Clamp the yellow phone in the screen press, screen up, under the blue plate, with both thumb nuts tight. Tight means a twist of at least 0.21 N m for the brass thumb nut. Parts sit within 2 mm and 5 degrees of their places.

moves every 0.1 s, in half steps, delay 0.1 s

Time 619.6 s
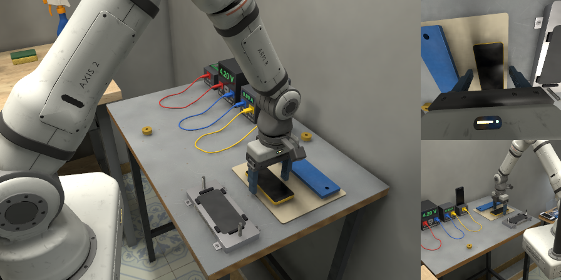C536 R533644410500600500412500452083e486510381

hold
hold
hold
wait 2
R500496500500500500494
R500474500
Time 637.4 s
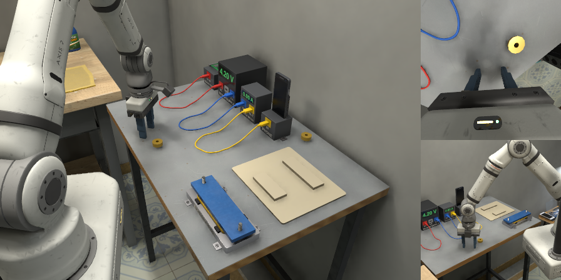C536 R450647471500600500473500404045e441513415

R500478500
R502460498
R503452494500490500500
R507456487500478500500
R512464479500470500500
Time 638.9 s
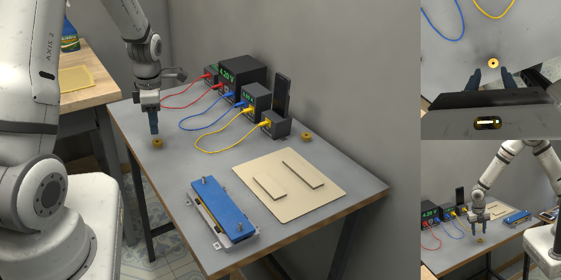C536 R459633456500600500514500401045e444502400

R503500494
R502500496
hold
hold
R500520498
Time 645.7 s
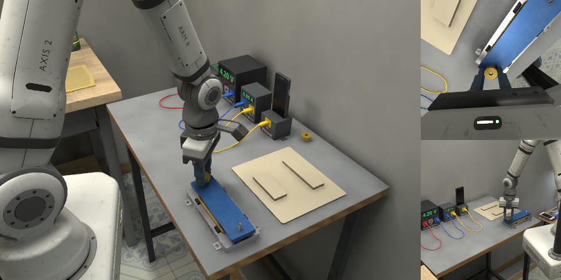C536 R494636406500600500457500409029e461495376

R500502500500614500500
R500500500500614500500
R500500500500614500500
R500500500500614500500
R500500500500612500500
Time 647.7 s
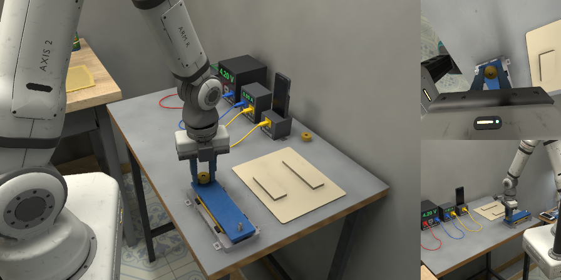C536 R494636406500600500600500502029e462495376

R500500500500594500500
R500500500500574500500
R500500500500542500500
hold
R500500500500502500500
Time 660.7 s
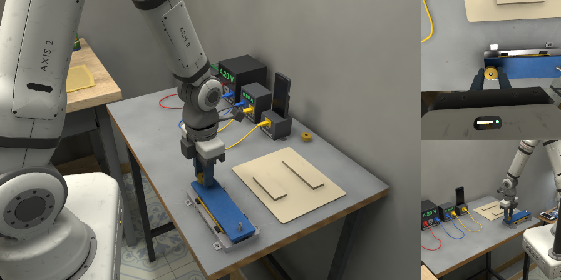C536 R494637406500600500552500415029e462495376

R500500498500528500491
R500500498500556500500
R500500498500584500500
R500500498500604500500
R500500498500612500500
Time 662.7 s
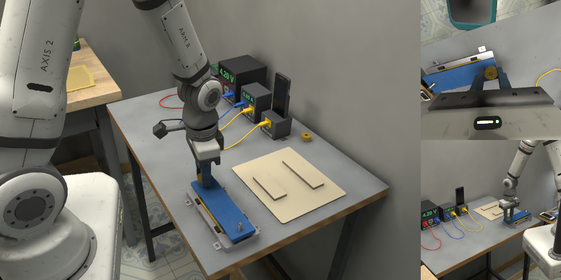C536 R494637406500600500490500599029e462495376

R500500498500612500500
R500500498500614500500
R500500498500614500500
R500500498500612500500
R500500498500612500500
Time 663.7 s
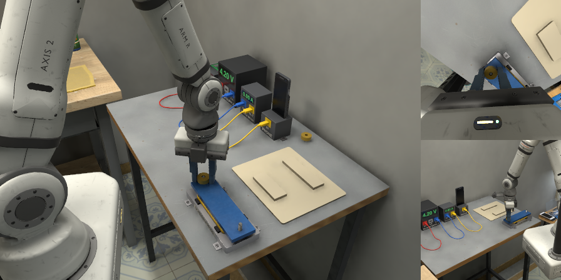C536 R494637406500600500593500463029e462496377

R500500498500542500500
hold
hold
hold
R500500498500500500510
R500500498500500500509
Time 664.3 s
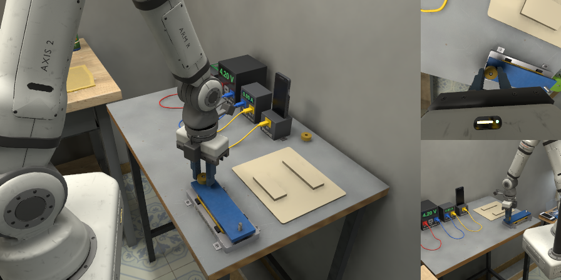C536 R494637406500600500580500440029e462496377

hold
R500500500500498500500
hold
hold
R500500500500484500500
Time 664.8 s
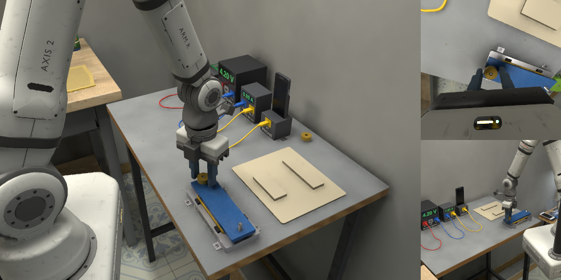C536 R494637406500600500580500440038e462496377

R500500500500458500500
R500500500500430500500
R500500500500406500500
R500500498500392500500
R500500498500388500500
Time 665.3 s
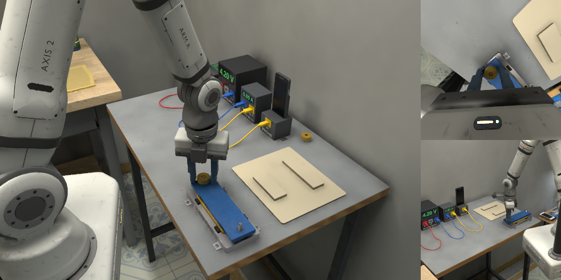C536 R494637406500600500600500504038e462496377

R500498500500388500500
R500498500500388500500
R500500500500388500500
R500500500500388500500
R498500500498388500500
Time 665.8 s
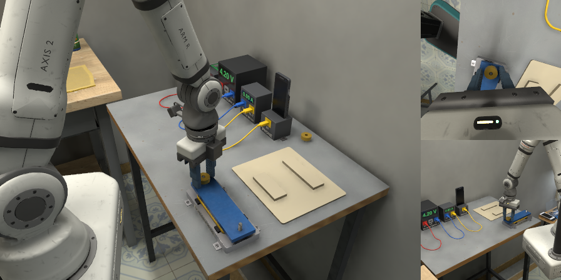C536 R495637406501600500547499588038e462496377

R498500500498388500500
R500500500500388502500
R502500500500388502500
R500500500500388500500
R500500500500386500500
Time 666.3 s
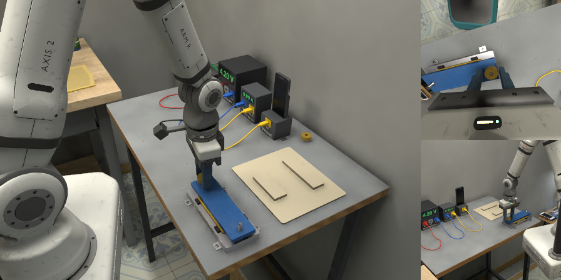C536 R494637406500600500458500591038e462496377

R500498500500386500500
R500500500500388500500
R500500500500388500500
R500500500500388500500
R500498500500388500500
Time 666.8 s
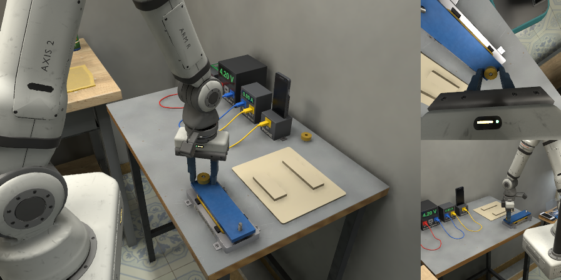C536 R494637406500600500400500509038e462496377

R500500500500388500500
R500500500500388500500
R500500500500388500500
R500498500500388500500
R500500500500388500500
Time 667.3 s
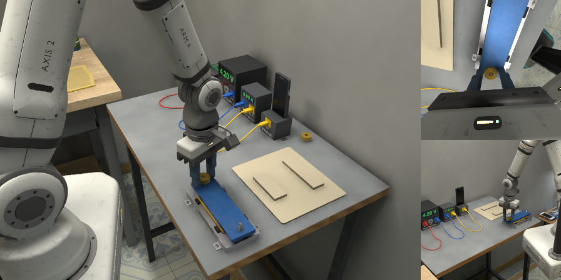C536 R494637406500600500450500414038e462496377

R500500500502388500500
R500500500500386500500
R500498498500396500500
R500500500500416500500
R500500500500444500500
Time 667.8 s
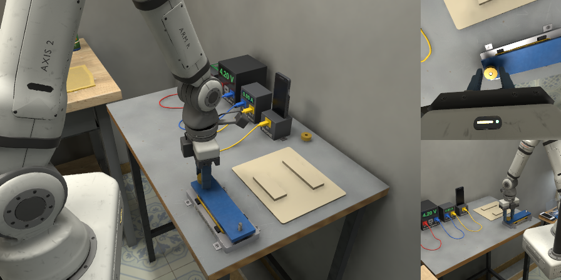C536 R494637406500600500535500406038e462496377

R500500500500474500500
hold
hold
R500500500500500500485
hold
hold
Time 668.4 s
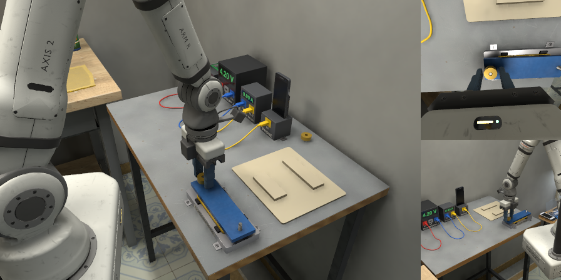C536 R494637406500600500552500414034e462496377

hold
hold
hold
R500500498500504500494
R500500498500528500500
R500500498500556500500
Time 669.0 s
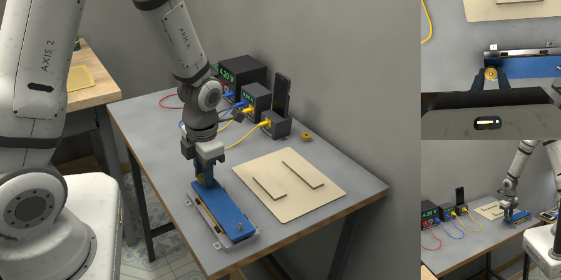C536 R494637406500600500545500410027e462496377

R500500498500584500500
R500500498500604500500
R500500500500612500500
R500500500500614500500
R500500500500614500500
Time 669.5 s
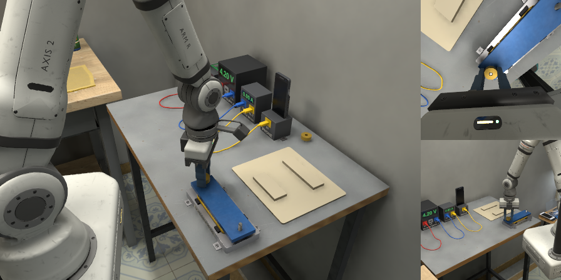C536 R494637406500600500457500410027e462496377

R500500500500612500500
R500500500500612500500
R500500500500612500500
R500500500500612500500
R500500500500612500500
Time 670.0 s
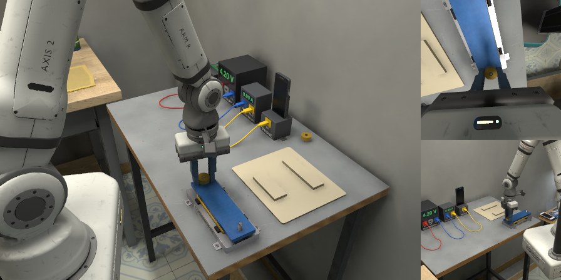C536 R494637406500600500400500491027e462496377

R500500500500614500500
R500500500500614500500
R500500500500612500500
R500500500500612500500
R500500500500612500500
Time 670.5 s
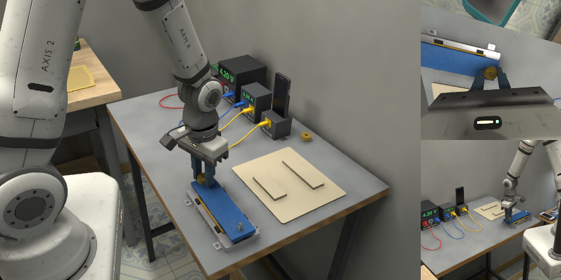C536 R494637406500600500434500575027e462496377

R500500500500612500500
R500500500500612500500
R500500500500612500500
R500500498500614500500
R500500498500614500500
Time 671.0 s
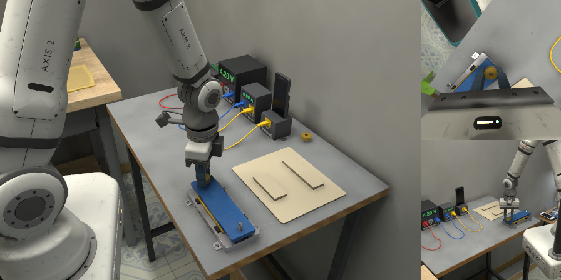C536 R494637406500600500531500595027e462496377

R500500498500612500500
R500500498500612500500
R500500498500612500500
R500500498500612500500
R500500498500612500500
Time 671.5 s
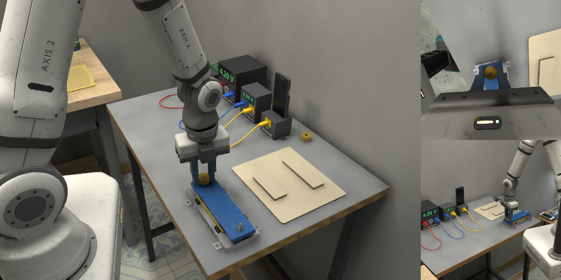C536 R494637406500600500598500522027e462496377

R500500498500610500500
R500500498500596500500
R500500498500574500500
R500500498500542500500
hold
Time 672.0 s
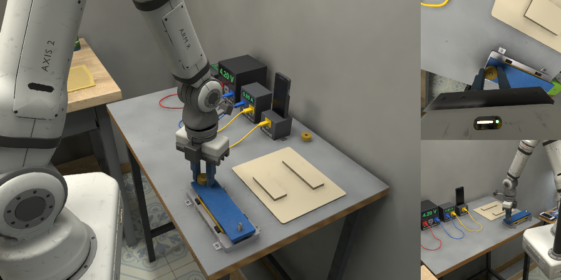C536 R494637406500600500582500443027e462496377

hold
hold
R500500498500500500514
hold
hold
hold
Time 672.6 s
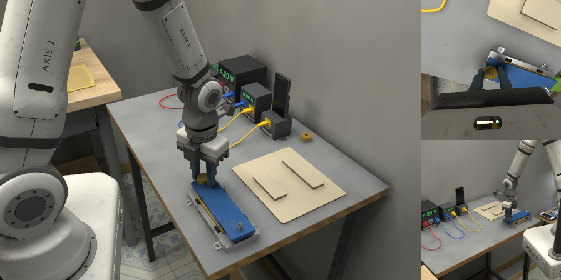C536 R494637406500600500580500440040e462496377

hold
hold
R500486502500498500500
R502460502
R517444510502478500500
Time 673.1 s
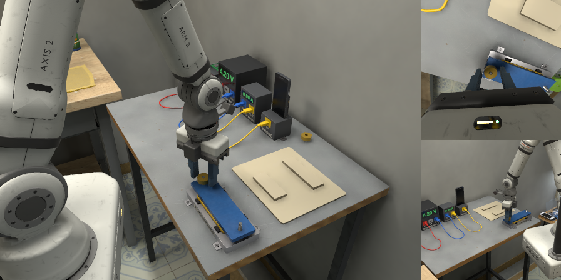C536 R495634406500600500581500441041e460494375

R545444526504446500500
R571460543506422499500
R588482552506414499500
R594496555506412497500
R596500557506410495500
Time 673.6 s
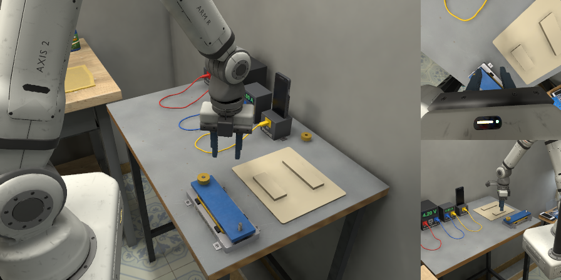C536 R513625417499600505600501503041e465496376

R594500555507410493500
R594500555507410493500
R594500555507410491500
R596500557507410491500
R596498555509412489500
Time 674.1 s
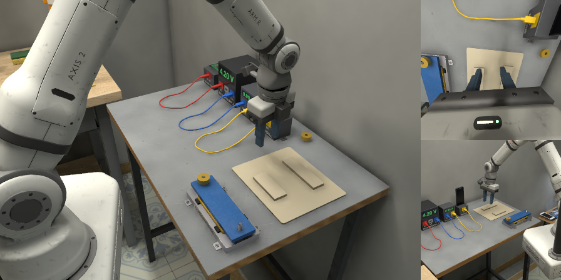C536 R536625431499600510571494570041e477505382

R594498555509412489500
R592502557507414487500
R589506564507420487500
R573512567505440489500
R551522569503472494500
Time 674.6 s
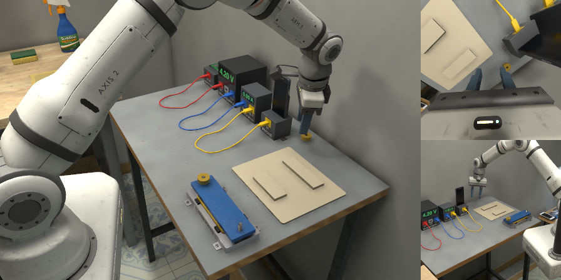C536 R562626449499599516498484599041e494525392

R530528561502492498500
R517528545
R509522525
R501514510
R498506502
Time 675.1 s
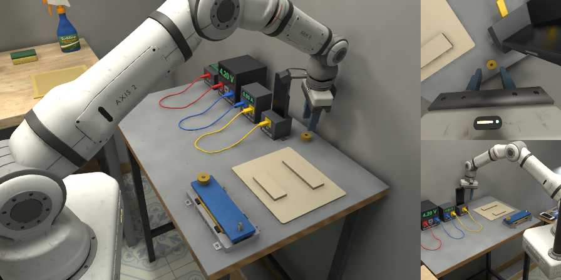C536 R566633459499599516494484599041e499536398

R498504500
hold
hold
hold
R500518502
R501538506
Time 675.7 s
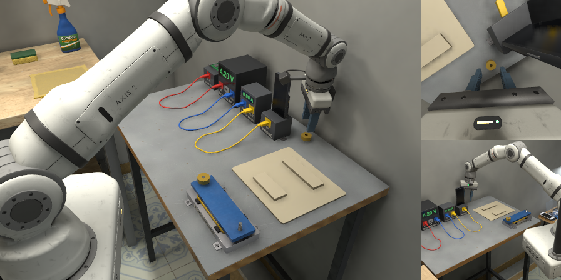C536 R566633459499599517495483598041e499537399

R501548508
R499544506
R498536504
R498526504
R500514502
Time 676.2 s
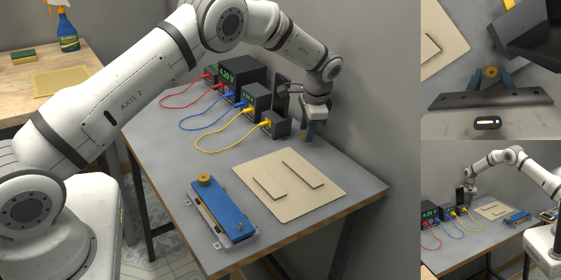C536 R566645461499599516495484599041e501543401

hold
hold
hold
R500500500500500500480
hold
hold
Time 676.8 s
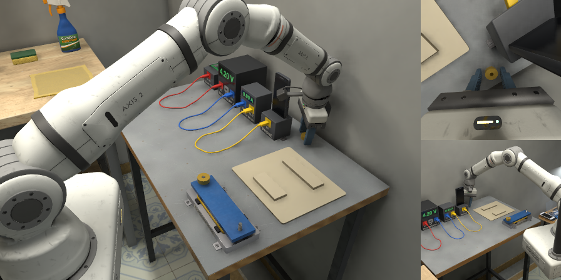C536 R566646461499599516495484598039e501543401

hold
hold
hold
R500494500
R499474494
R498450484
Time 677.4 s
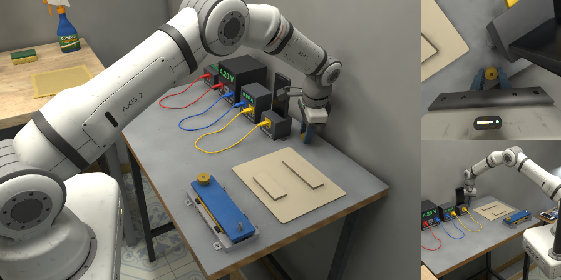C536 R566646461499599516495484598030e501543401

R492430457
R483424429500496500500
R476436416498468496500
R469456415497438490500
R464476419495422488500
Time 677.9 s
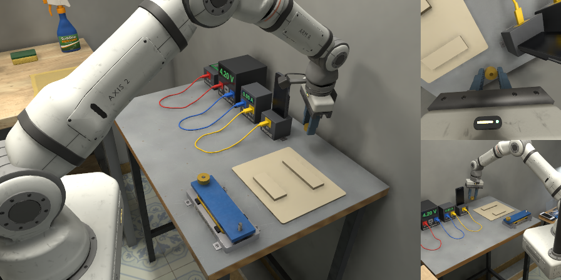C536 R563629448499599516485484598030e496526392

R456486422495416488500
R452494424495412488500
R448498425495412488500
R448498425495412490500
R448498427495412490500
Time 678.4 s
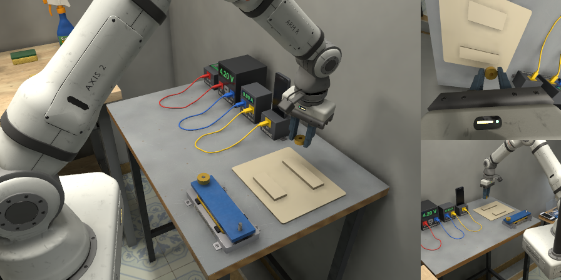C536 R550626425500599512416493553030e486510379

R448498427495410490500
R448498425495410492500
R448498425495412492500
R450498425495412492500
R448498427495412494500
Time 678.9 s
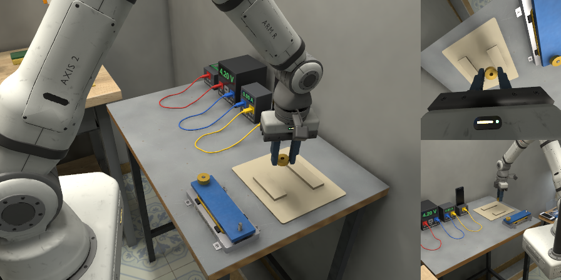C536 R538626407500600508402501483030e479502371

R448498427493412495500
R448498427493410495500
R448498425496410496500
R450498427496412498500
R453498430494416499500
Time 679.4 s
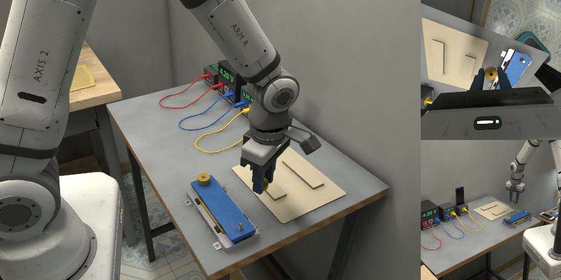C536 R523625385500600504453503412030e467494361

R458502440494426499500
R465508449496438500500
R477516466498458500500
R488522481498478500500
R495520494498490500500
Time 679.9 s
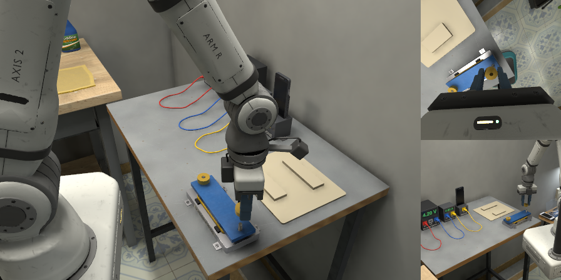C536 R515627372500600500504500400030e463492357

R498514498
R500510500
R500508500
hold
hold
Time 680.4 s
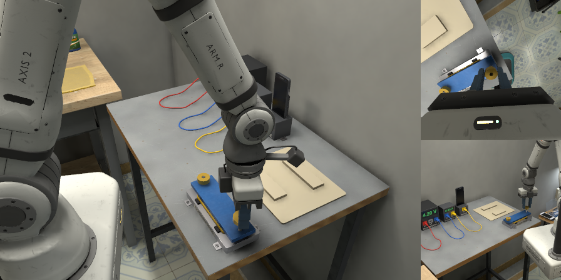C536 R514631371500600500509500400030e467493357

R500500500
hold
hold
hold
R500498500492500499500
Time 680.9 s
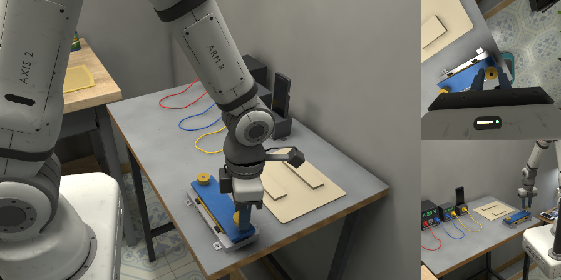C536 R514631371500600500509500400030e467493357

R500500500484500498500
R500500500482500498500
R500500500484500498500
R502498500490500497500
R500498500494500499500
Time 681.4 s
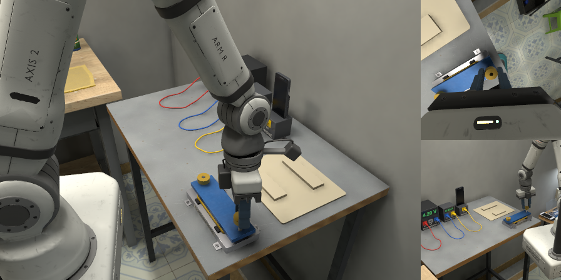C536 R515631371502599486509486401030e467494361

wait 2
R500500500
hold
R500500500
R500502500
R500504500
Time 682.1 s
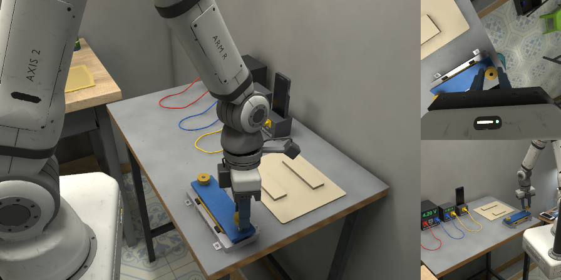C536 R515631371502599485508485401030e467494362

R500506500
R500508500
R498508500
R498508500
R500508500
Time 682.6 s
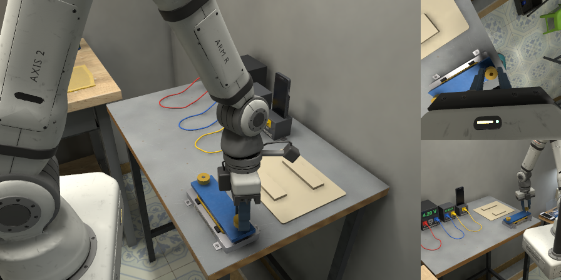C536 R514634371502599485508485401029e469495362

R500510500
R500510500
R500508500
hold
hold
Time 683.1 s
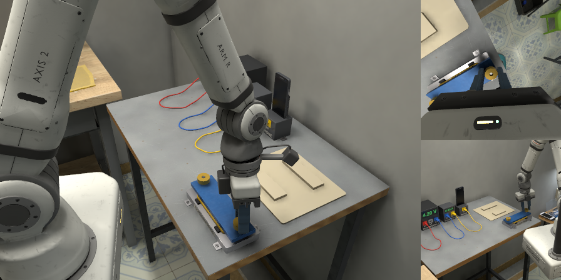C536 R514635371502599485509485401029e471496363

R500500500
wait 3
R500500500500500500510
R500500500500500500508
hold
hold
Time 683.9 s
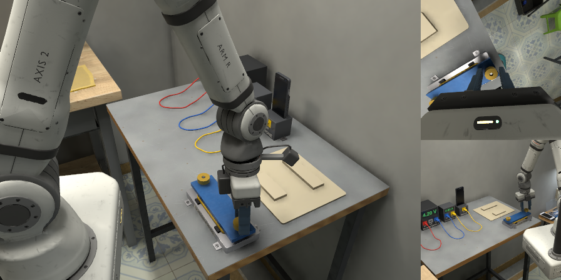C536 R514635371502599485509485401037e471496363

R500500500504500502500
R498502500512500503500
R496504498518500502500
R494502499518500502500
R496500500514500501500
